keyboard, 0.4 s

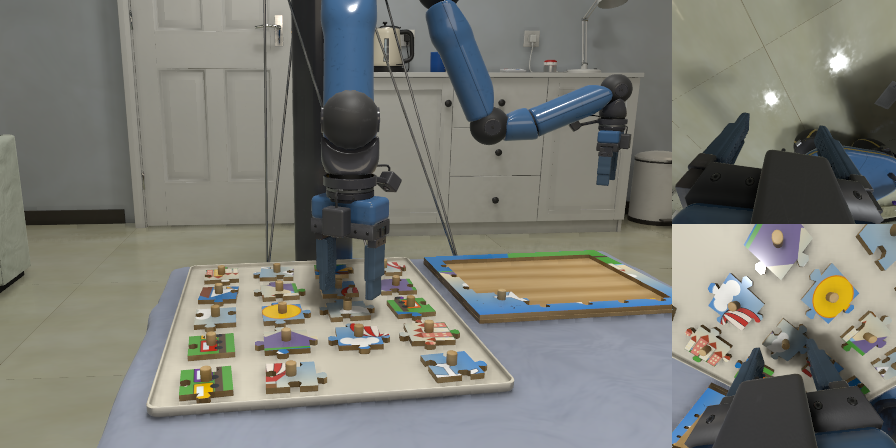R 19 274 779, 0 100 0, -86 0 52, 62. L 700 249 1533, 0 100 0, -53 0 -85, 94. Base. Camera 322, 0 24 97, 100 0 0

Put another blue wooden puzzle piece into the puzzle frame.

R> a1 e1
